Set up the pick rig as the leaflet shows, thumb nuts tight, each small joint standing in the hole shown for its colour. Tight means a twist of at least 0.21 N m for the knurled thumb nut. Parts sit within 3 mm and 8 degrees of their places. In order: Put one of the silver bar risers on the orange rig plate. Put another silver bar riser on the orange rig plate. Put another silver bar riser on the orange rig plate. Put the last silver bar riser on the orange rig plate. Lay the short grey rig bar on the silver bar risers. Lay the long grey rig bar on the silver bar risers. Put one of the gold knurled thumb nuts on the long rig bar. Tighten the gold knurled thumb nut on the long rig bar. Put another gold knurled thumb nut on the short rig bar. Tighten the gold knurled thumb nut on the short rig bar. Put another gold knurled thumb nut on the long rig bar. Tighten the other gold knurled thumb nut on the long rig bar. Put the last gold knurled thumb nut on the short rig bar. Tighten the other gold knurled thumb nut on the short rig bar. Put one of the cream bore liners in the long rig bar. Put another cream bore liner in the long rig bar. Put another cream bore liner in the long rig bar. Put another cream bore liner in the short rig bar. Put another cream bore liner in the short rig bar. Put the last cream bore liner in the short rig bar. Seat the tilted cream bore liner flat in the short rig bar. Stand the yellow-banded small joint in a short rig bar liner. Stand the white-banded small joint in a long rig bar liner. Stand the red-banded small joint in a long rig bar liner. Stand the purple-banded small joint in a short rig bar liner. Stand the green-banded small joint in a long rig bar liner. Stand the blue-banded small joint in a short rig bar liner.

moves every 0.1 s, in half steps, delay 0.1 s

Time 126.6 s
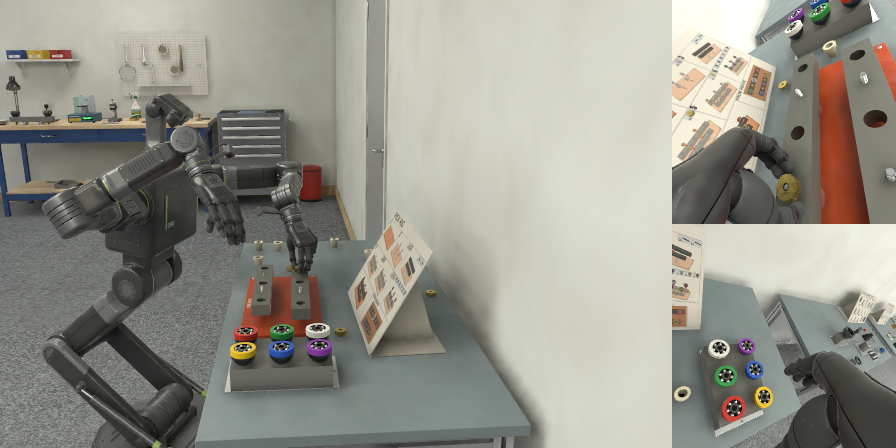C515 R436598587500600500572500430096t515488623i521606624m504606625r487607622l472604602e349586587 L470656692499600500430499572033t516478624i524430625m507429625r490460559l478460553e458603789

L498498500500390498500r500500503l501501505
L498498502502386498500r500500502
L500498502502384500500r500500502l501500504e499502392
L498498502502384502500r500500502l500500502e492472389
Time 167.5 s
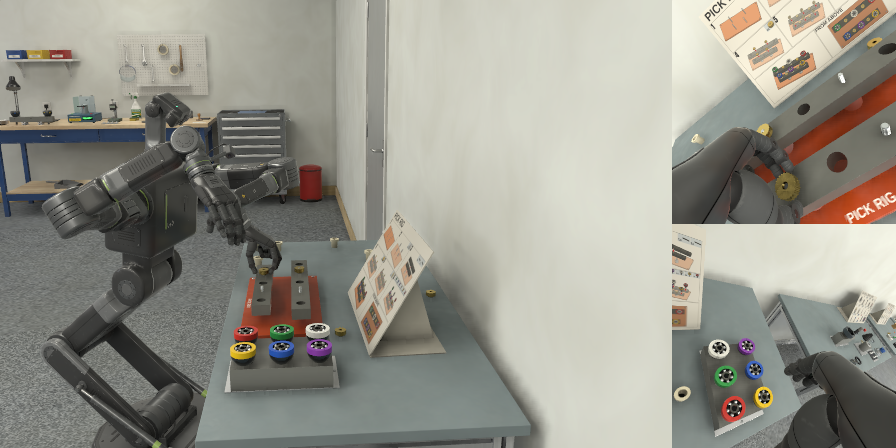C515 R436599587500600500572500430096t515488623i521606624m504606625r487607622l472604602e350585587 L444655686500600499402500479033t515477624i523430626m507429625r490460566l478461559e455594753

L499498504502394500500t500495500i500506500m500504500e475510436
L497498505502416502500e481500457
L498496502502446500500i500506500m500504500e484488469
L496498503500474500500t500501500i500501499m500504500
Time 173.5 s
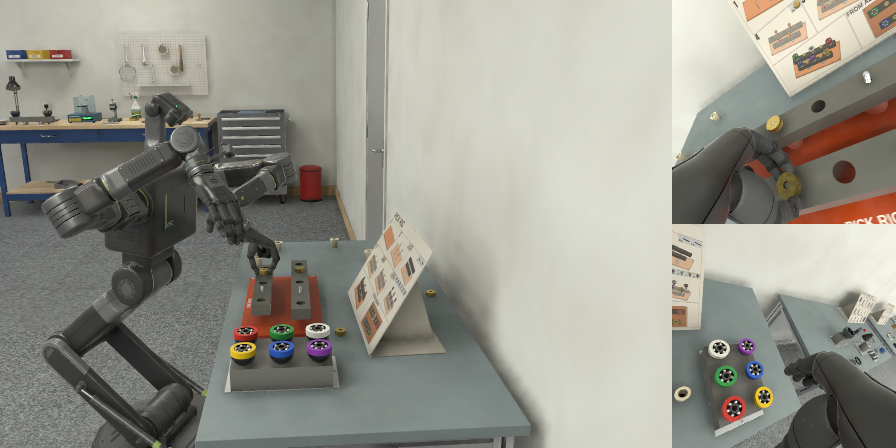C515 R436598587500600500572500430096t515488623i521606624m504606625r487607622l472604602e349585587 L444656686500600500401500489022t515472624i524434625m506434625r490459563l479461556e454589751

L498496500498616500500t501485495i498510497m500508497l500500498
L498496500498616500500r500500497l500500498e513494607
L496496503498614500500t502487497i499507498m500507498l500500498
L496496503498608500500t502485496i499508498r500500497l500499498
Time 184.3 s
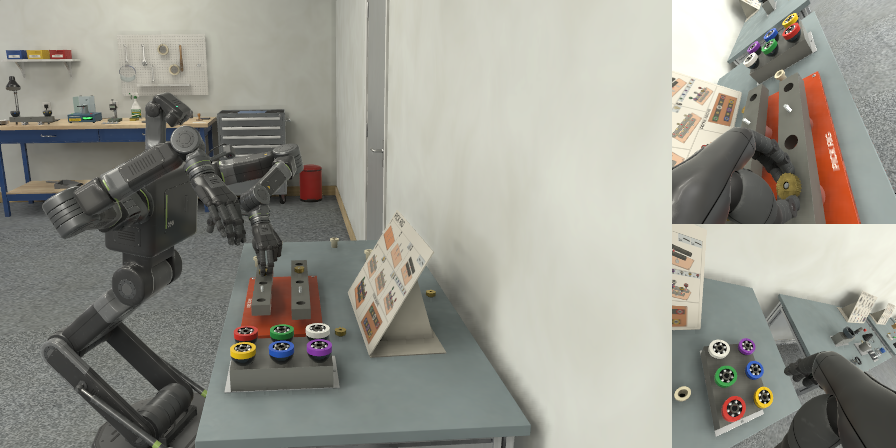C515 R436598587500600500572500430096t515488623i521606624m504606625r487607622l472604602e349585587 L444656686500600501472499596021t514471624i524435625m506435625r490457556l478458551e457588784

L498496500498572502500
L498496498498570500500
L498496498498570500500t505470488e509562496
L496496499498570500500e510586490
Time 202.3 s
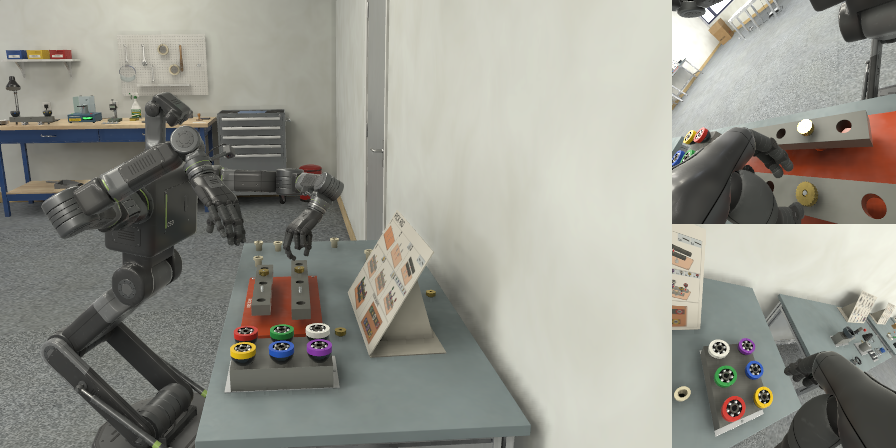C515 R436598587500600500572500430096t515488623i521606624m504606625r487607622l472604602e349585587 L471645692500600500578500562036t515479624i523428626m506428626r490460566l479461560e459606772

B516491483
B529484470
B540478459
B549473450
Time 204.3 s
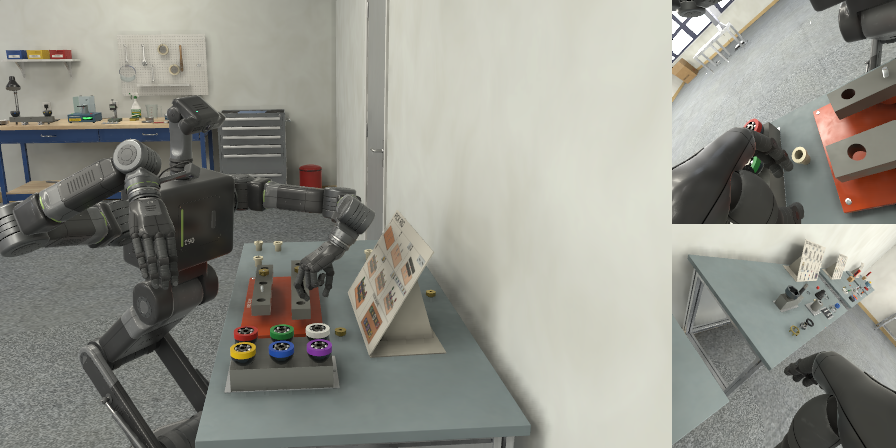C515 R418598525500600500545500410096t515488623i521606624m504606625r487607622l472604602e336585553 L486645612500600500595500533036t515479624i523428626m506428626r490460566l479461560e501606692

L505498524t500505500i500495500m500495500
L511500543500498500500
L514500560500496500500
L518500582500496500500
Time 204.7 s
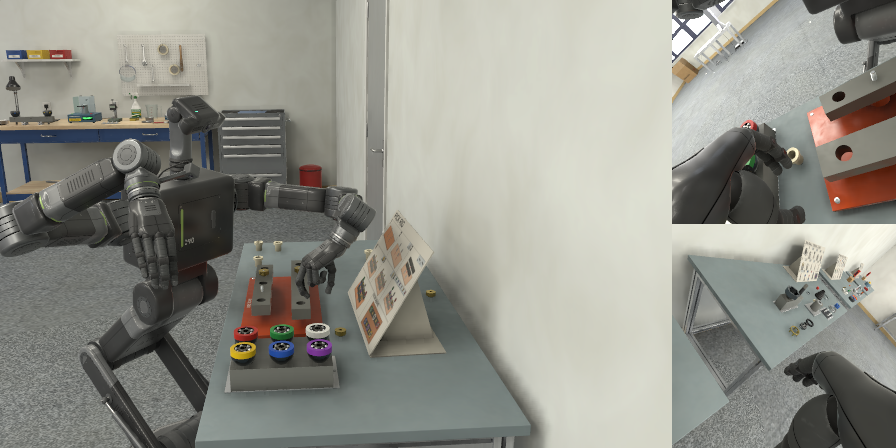C515 R418599524500600500545500410096t515488623i521606624m504606625r487607622l472604602e336585553 L487645618500600500594500533044t515483624i523424626m506423626r490460566l479461560e503606696

L520500592500496500500e516502593
R499496504 L521500598500494500500e513500595
L521500598500494500500e507500595
L521502598e500504594
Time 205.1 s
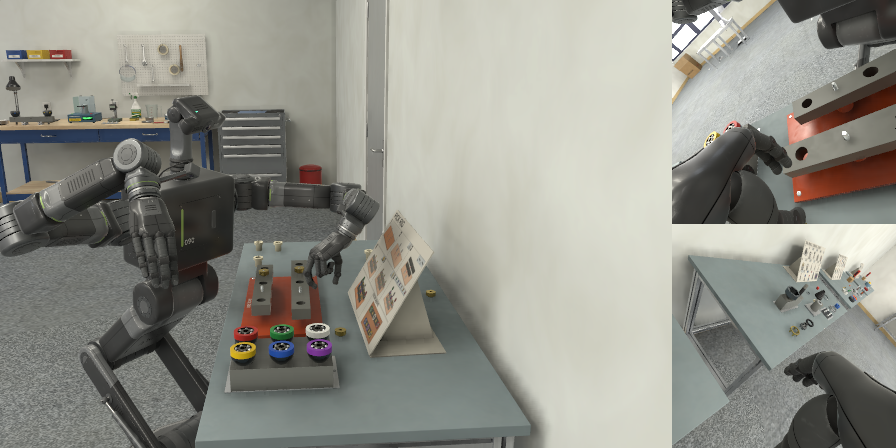C515 R418599525500600500545500410096t515488623i521606624m504606625r487607622l472604602e336585553 L492646636501600499593500537046t515484624i523423626m506423626r490460566l479461560e506607715

L523500597500496500500e494502593
L523500597502494502500e489502590
L524500599502494502500e483500591
L522502600500496500500e479500588
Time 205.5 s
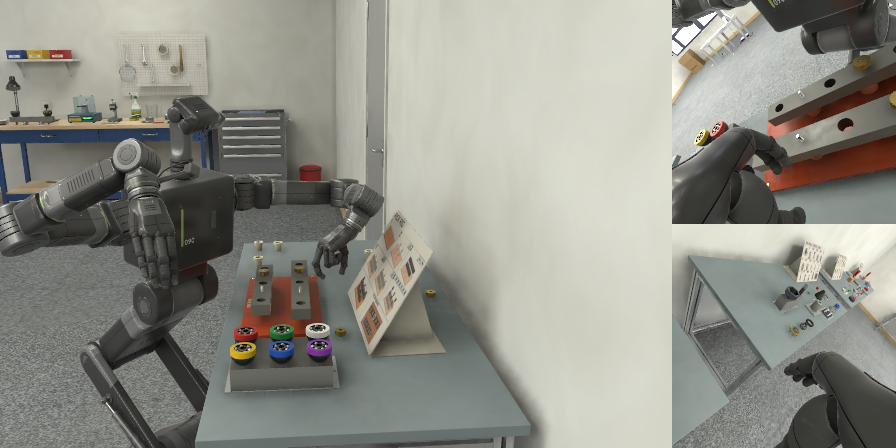C515 R418599524500600500545500410096t515488623i521606624m504606625r487607622l472604602e336585553 L496646656500600500591500540046t515484624i523423626m506423626r490460566l479461560e505608735

L521500598500496500500e474498585
L521502596500496500500e471496579
L523500595502496500500
L523502597502494502500
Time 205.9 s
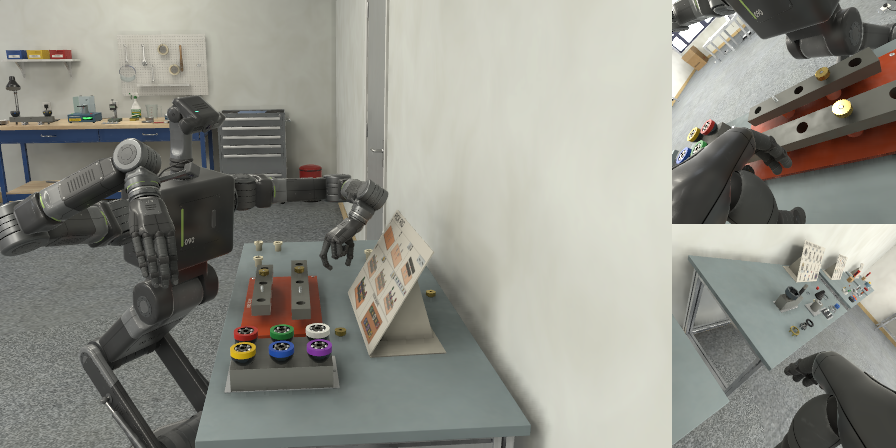C515 R418599525500600500545500410096t515488623i521606624m504606625r487607622l472604602e336585553 L502647679501600499590500544046t515484624i523423626m506423626r490460566l479461560e498607757

L521500598500494502500
L521500598500494500500
L523500595502494500500
L527506586502488500500
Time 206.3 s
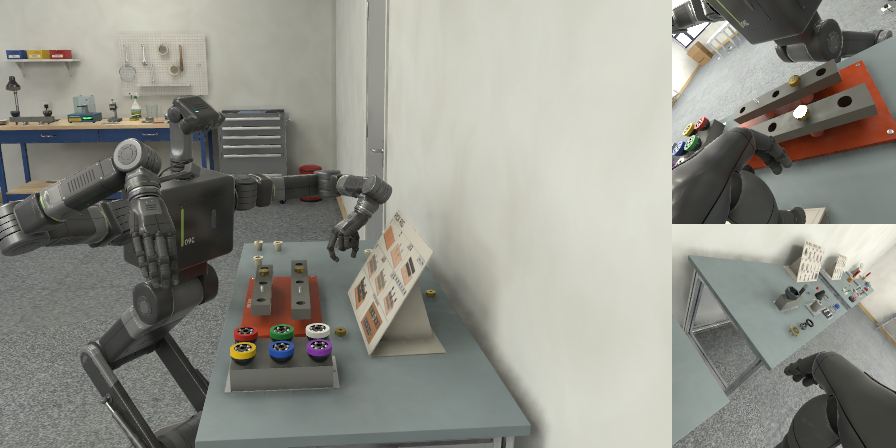C515 R418598525500600500545500410096t515488623i521606624m504606625r487607622l472604602e336585553 L506647699500600500588500548046t515484624i523423626m506423626r490460566l479461560e489606771

L533508575500482500500
L538512558500474500500
L541516543500470500500
L542518535502468500500
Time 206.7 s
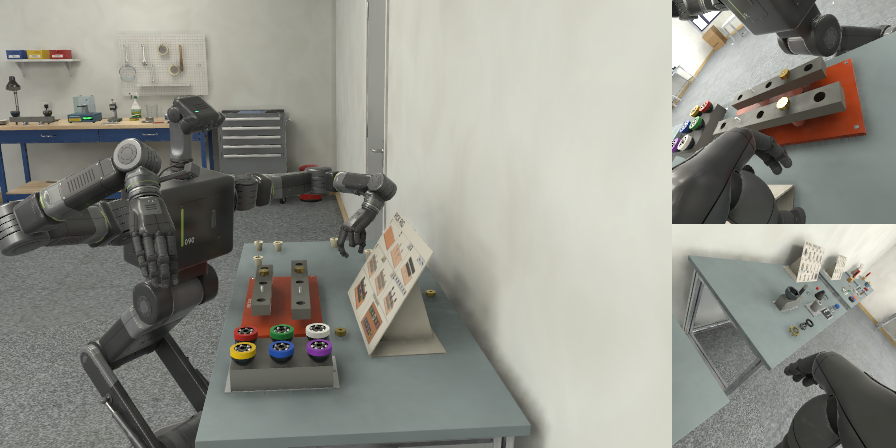C515 R418598525500600500545500410096t515488623i521606624m504606625r487607622l472604602e336585553 L513649710500600499580500559046t515484624i523423626m506423626r490460566l479461560e484605777

L541516533502466500500
L540516529500466500500
L540516527500466498500
L538516517500466498500
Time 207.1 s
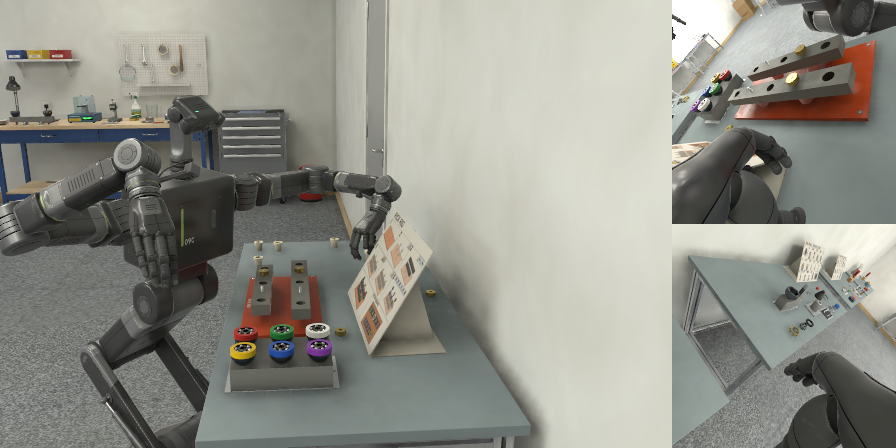C515 R418598525500600500545500410096t515488623i521606624m504606625r487607622l472604602e336585553 L523654718500600500561500579046t515484624i523423626m506423626r490460566l479461560e480605781

L538516507500466500500
L542516496500466500500
L546518487500466500500
L555518477502466498500
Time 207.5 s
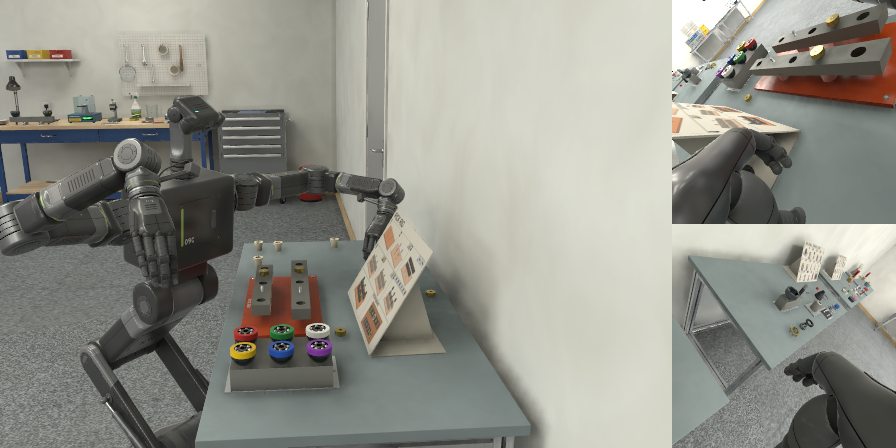C515 R418598525500600500545500410096t515488623i521606624m504606625r487607622l472604602e336585553 L530657718500600500543501590046t515484624i523423626m506423626r490460566l479461560e480605781

L565516469502468498500
L573512455500470498500e542506455
L577508444500472500500
L576502440500474498500
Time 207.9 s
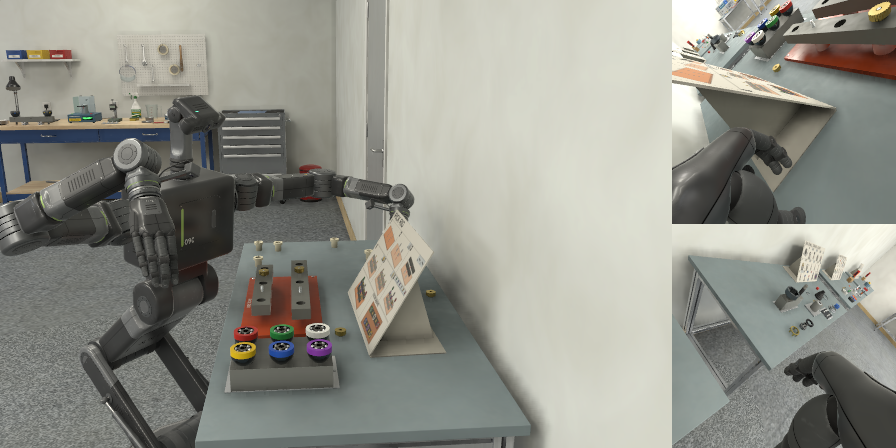C515 R418598525500600500545500410096t515488623i521606624m504606625r487607622l472604602e336585553 L546661709500600500519500598046t515484624i523423626m506423626r490460566l479461560e489608771

L575502438500474498500
L575500436500474498500
L573500437500476498500
L564500444500480498500
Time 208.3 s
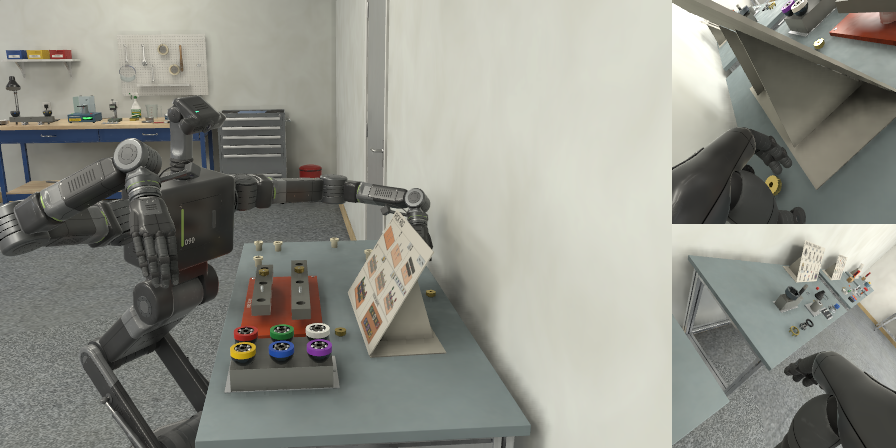C515 R418598525500600500545500410096t515488623i521606624m504606625r487607622l472604602e337585553 L560662698499600500503500600046t515484624i523423626m506423626r490460566l479461560e496610760

L552500453502484498500
L537498468502488498500
L522496479500492498500
L511496492
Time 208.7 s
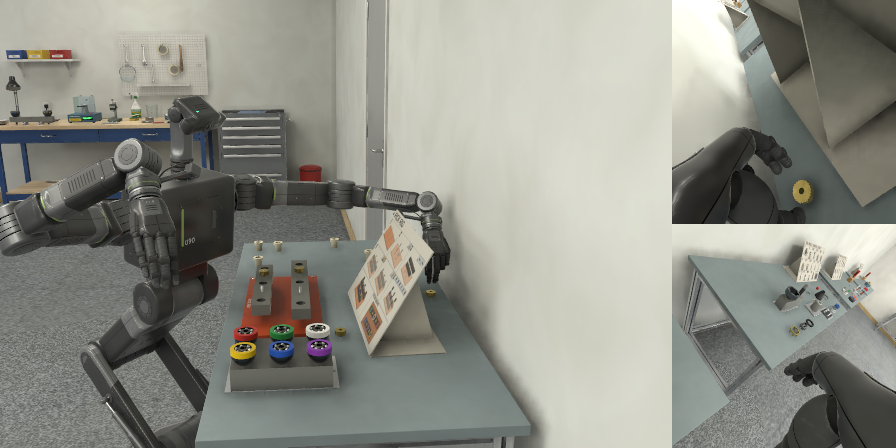C515 R418599525500600500545500410096t515488623i521606624m504606625r487607622l472604602e336585553 L570662689500600500492500600046t515484624i523423626m506423626r490460566l479461560e502611746

hold
hold
hold
L498504502
L498512500
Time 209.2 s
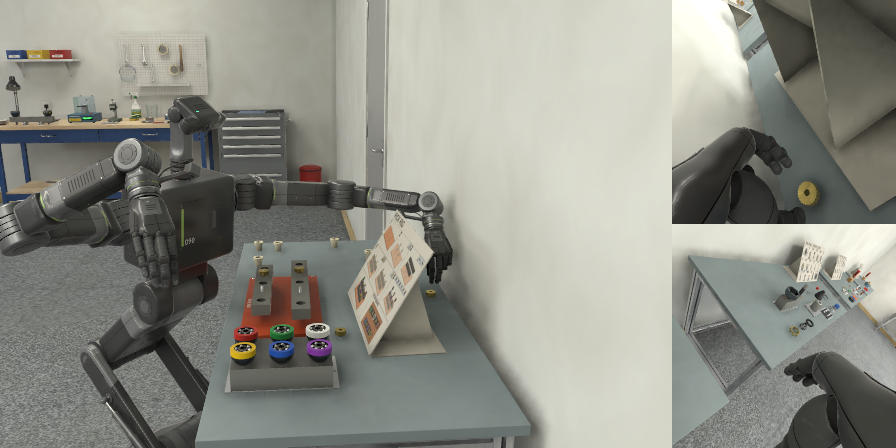C515 R418598525500600500545500410096t515488623i521606624m504606625r487607622l472604602e336585553 L571662688500600500492500600046t515484624i523423626m506423626r490460566l479461560e503611744

L498526500
L498536498
L498542500e501512494
L498540500t500496500i500504500m500503500
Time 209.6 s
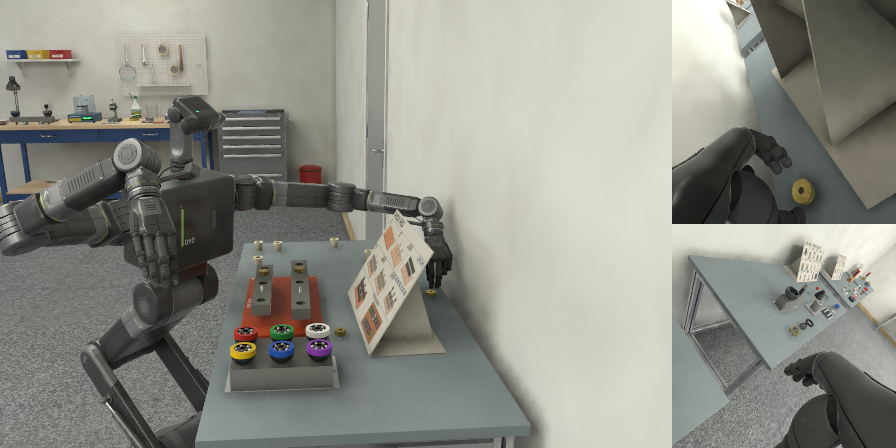C515 R418598525500600500545500410096t515488623i521606624m504606625r487607622l472604602e336585553 L571668688500600500492500600046t515484624i523423626m506423626r490460566l479461560e503614743

L498530500t500490500i500510500m500509500
L498518500t500487500i500513500m500513500
L498506500t500488500i500507500m500512500
Lt500496500i500507499m500506499
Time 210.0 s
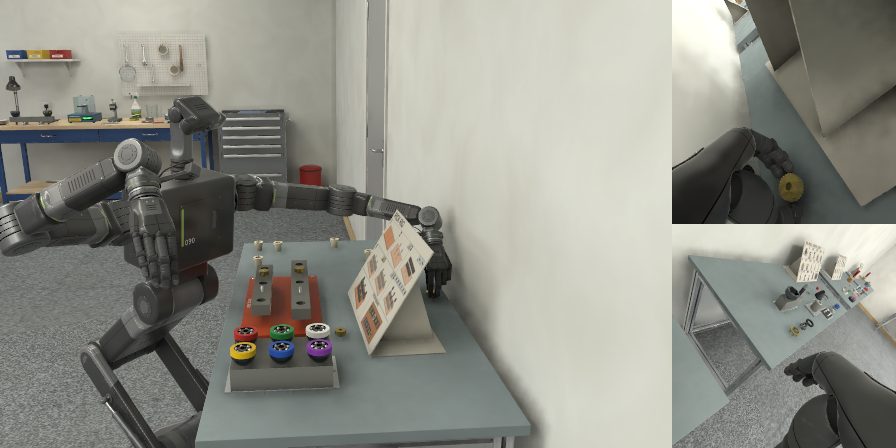C515 R418598525500600500545500410096t515488623i521606624m504606625r487607622l472604602e336585553 L571674688500600500492500600026t515474625i524433626m506433626r490460566l479461560e503616743

Lt500498499i500505499m500501499
Lt501491497i499507498m500503498r500499498l500499498
Lt502487496i499508498m500505498r500500497l501500497
hold
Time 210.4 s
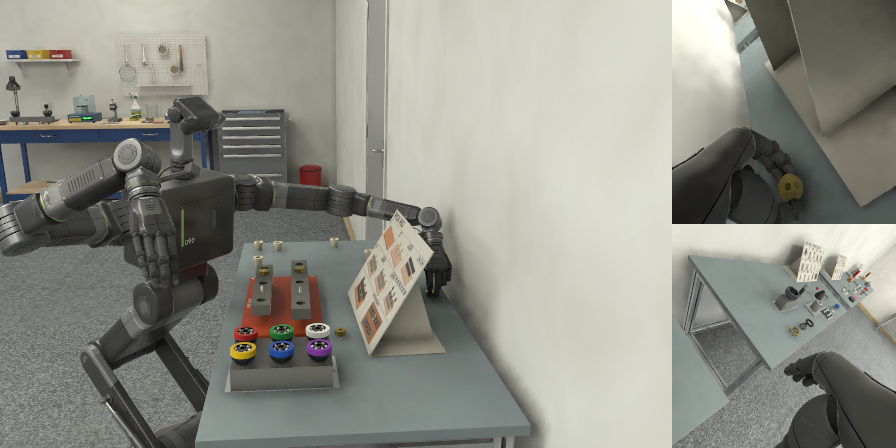C515 R418598525500600500545500410096t515488623i521606624m504606625r487607622l472604602e336585553 L571674688500600500492500600023t515473624i524435626m506435625r490460565l479461559e503616743

L498496502t502486497i499508498m500506498r500500497l501500497
L498488500i498509498r500500497
L498478502502498500500l500500497
L496462511500494500500r500500497l500500498
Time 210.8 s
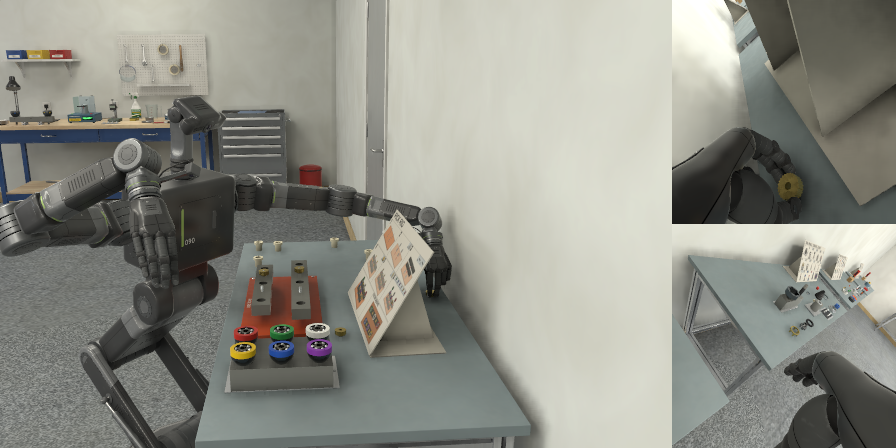C515 R418598525500600500545500410096t515488623i521606624m504606625r487607622l472604602e336585553 L571674688500600500492500600022t515473624i524435626m506436625r490460562l480461556e502615743

L491450524500490500500i499509497l500500498
L485434540500484500500
L480422543500482500500t501485496r499499498l500499498
L481410528t502483495i498510497m500506498
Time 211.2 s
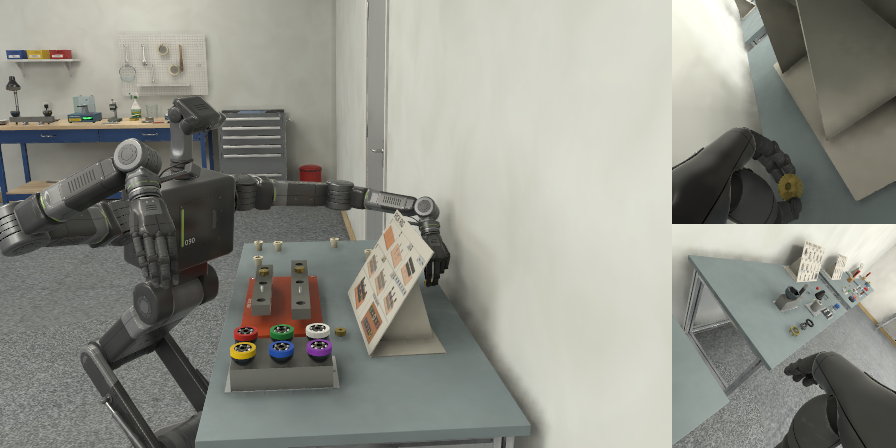C515 R418598525500600500545500410096t515488623i521606624m504606625r487607622l472604602e336585553 L569663694500600501483499598022t515473624i524436626m506436625r491460559l479461553e499610755

L483404507500500500500t502482495m500507498e493464518
L486400493500504500500r500499499l500499499e502462500
L487400488500506502500e502462491
L487398488500506502500r500499499l500499499
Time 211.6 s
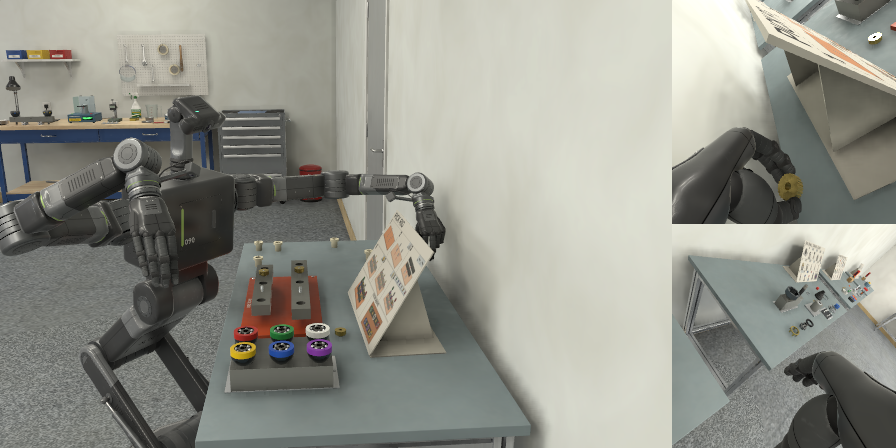C515 R418598525500600500544500410096t515488623i521606624m504606625r487607622l472604602e336585553 L566643695500600500481500598022t515473624i524435626m506436625r490459557l478459552e498602756

L488398490500506500500
L486398491500506500500
L486398491500506500500r500498499
L486398491500506500500
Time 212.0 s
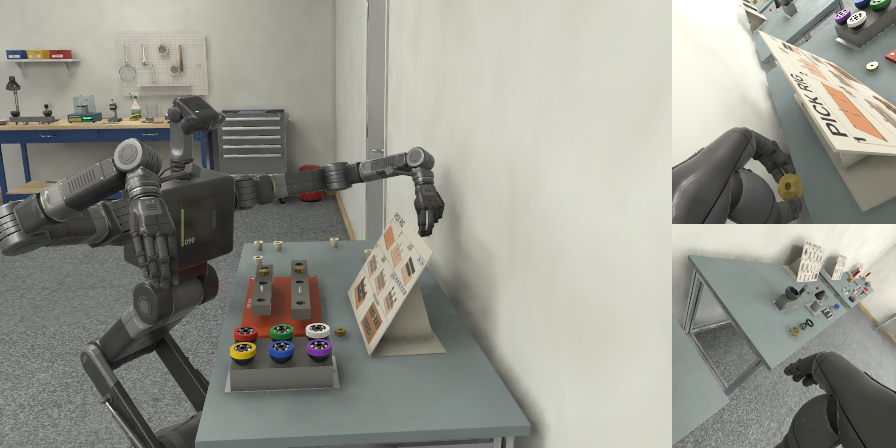C515 R418598525500600500545500410096t515488623i521606624m504606625r487607622l472604602e336585553 L564625693500600500485500599022t515473624i524435626m506436625r490458556l478459551e499597754

L488400490500506500500
L488410490500506500500
L488426492e502456471
L491446496500504500500
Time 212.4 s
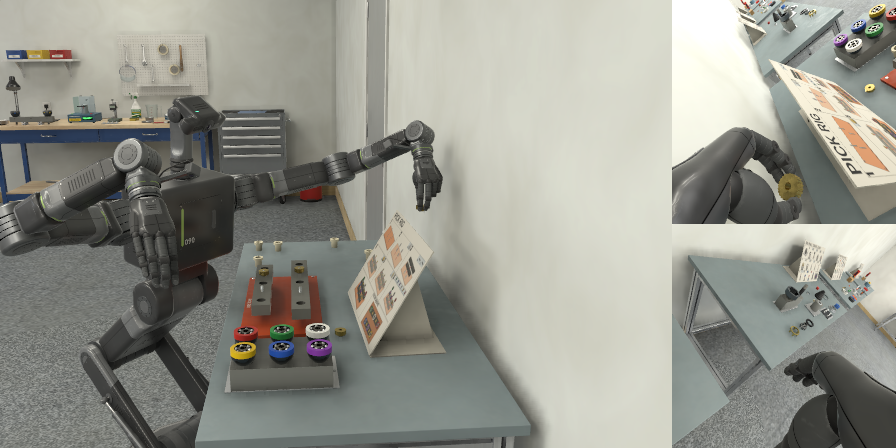C515 R418598525500600500545500410096t515488623i521606624m504606625r487607622l472604602e336585553 L562604691500600500490500599022t515473624i524435626m506436625r490457556l478459551e501587746

L494464499
L498484500
hold
hold
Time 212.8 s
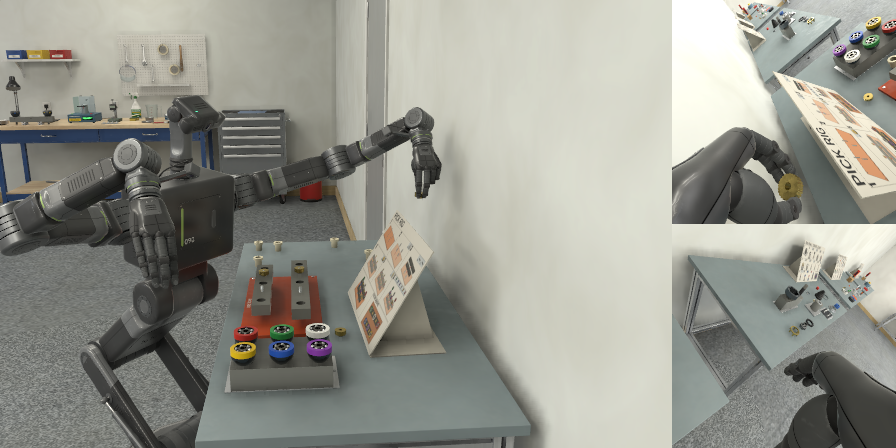C515 R418598525500600500545500410096t515488623i521606624m504606625r487607622l472604602e336585553 L561598690500600500491500600022t515473624i524435626m506436625r490457556l478459551e501584744

hold
B499499501
B495494508
B487484521
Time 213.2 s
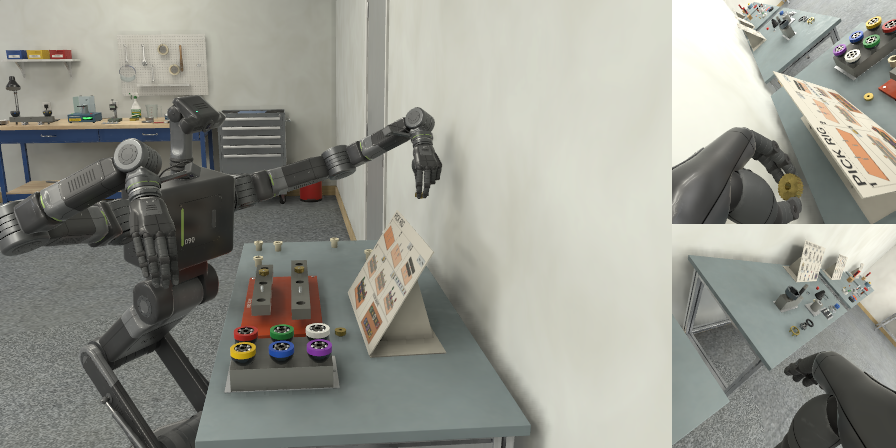C515 R418598525500600500545500411096t515488623i521606624m504606625r487607622l472604602e336585553 L561598691500600500491500600022t515473624i524435626m506436625r490457556l478459551e499584744

B477473536
B469462549
B463455557
B461452561
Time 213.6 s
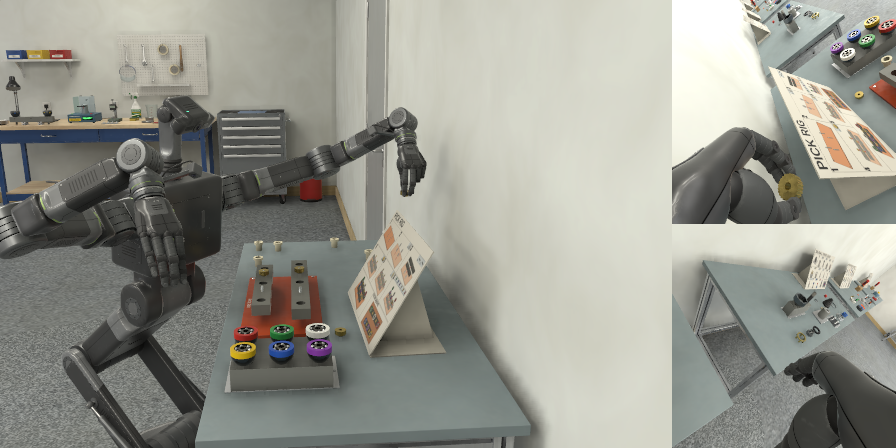C515 R421598525500600500553500415096t515488623i521606624m504606625r487607622l472604602e335586546 L548598704500600500482500598022t515473624i524435626m506436625r490457556l478459551e482584751

B462453561
B465455558
B470463549
L502500500 B477473536
